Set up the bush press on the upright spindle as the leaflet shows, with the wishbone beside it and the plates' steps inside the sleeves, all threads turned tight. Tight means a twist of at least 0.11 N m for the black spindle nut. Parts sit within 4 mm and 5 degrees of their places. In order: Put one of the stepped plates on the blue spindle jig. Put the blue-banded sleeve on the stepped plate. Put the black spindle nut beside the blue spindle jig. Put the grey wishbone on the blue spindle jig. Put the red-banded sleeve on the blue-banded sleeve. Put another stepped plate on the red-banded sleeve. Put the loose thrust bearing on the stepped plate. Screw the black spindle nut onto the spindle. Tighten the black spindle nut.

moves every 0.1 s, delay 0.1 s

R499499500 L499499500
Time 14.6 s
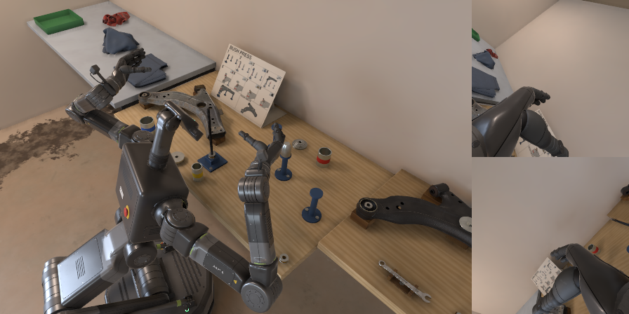C543 R517665455463490592592509538096t515488623i521606624m504606625r487607622l472604602e516736362 L413652548593488535536518409096t515512623i521394624m504394625r487393622l472396602e333710551

R499497500 L499498500
R498493499e498494499 L498494499e497495498
R497487499500500499500e495488497 L497489499500500499500e494488497
R496481498e491483496 L496483498e492481497
R497478499e490479496 L496480498e490476497
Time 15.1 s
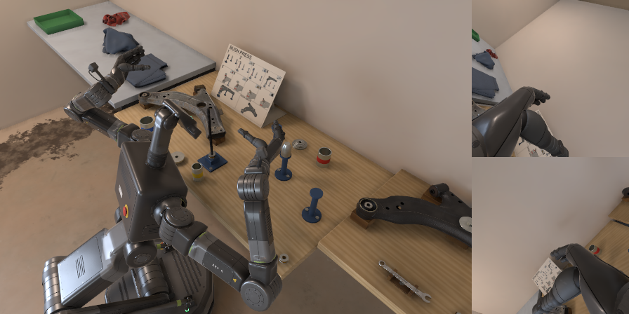C543 R516660454463490592592508538096t515488623i521606624m504606625r487607622l472604602e514732361 L412648547593487535537517409096t515512623i521394624m504394625r487393622l472396602e331706550

R498475499500500500500e490476497 L497475499e489471495
R499471499e491473499 L499472500501500500500e489468493
R499470500e493471500 L500470500e489466493
R500472501e492473499 L499472500e490468494
R501477501e491476497 L497475499500500499500e490471496
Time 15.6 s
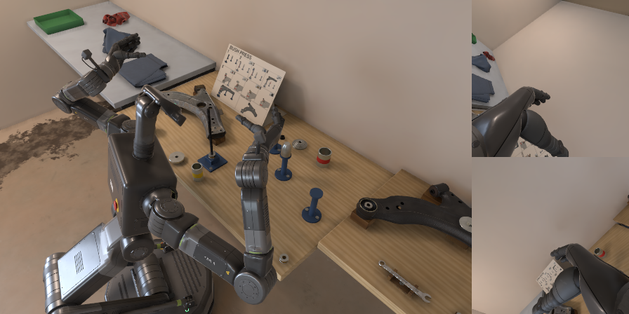C543 R515647454463490592592507538096t515488623i521606624m504606625r487607622l472604602e510718361 L411635547593486534537518409096t515512623i521394624m504394625r487393622l472396602e326690547

R501477500e490477497 L492474496500500498500e490474496
R500477500e491477498 L487472493501500497500e489477495
R501476500e492476498 L483470492502500497500e489479494
R501476501e492475499 L482469492502500496500e489480494
R502476501e493475499 L482468492502500496500e489479494
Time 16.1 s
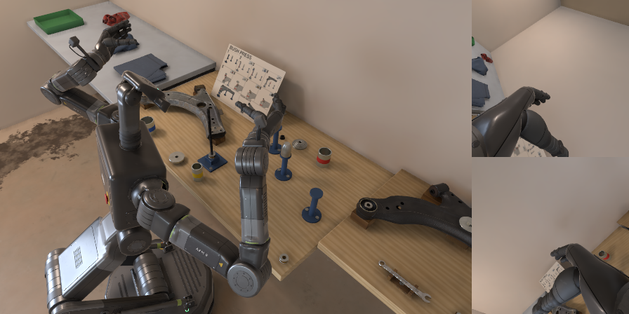C543 R515635454463490592592507538096t515488623i521606624m504606625r487607622l472604602e506706360 L404621543592481534537518409096t515512623i521394624m504394625r487393622l472396602e320679544

R501477501e492476498 L485470493501500497500e490479495
R502478501e493477499 L486472493501500497500e491480495
R502479501e494478499 L487473494501500497500e491481496
R503477501e494477500 L487472494502500497500e491481496
R502477502e494476499 L488472494502500498500e492480496
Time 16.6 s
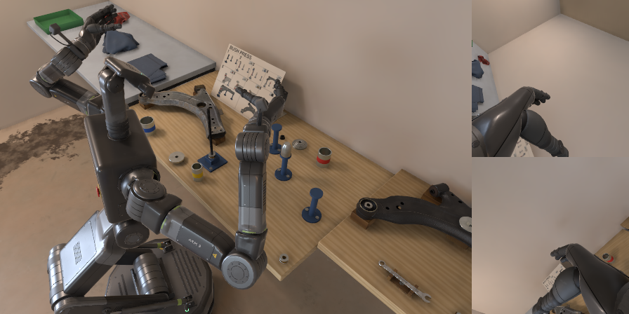C543 R515625454463490592592507538096t515488623i521606624m504606625r487607622l472604602e503697360 L397607540591476534538518409096t515512623i521394624m504394625r487393622l472396602e316671542

R502479502e494477499 L489475495501500498500e493481497
R502479501e495478499 L490475495501500498500e493481497
R503479501e495478499 L491476496501500498500e494481497
R503478501e496477499 L491474496501500498500e494480497
R502479501e496478499 L491475496501500498500e494481497
